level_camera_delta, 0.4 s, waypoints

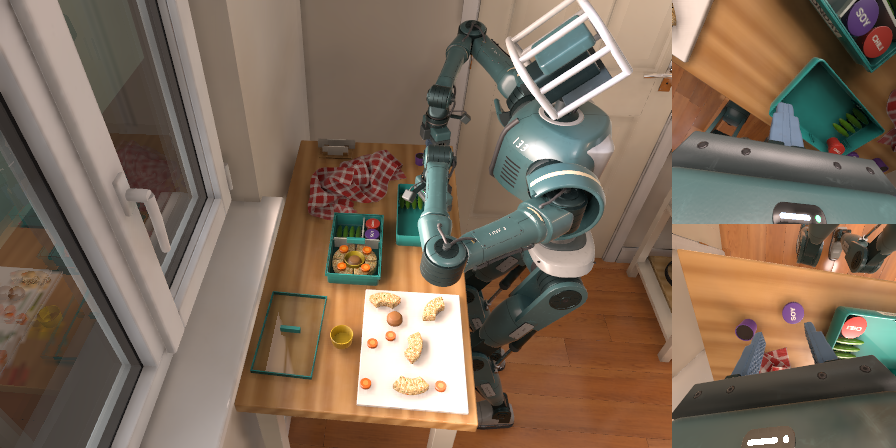R 274 1014 1342, 0 100 2, 25 1 -97, 55. L 221 990 1026, 0 100 1, -38 -1 92, 0. Base. Camera 1099, -2 70 72, 100 3 0

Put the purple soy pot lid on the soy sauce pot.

R504523486499514500500 L464481361500453500501
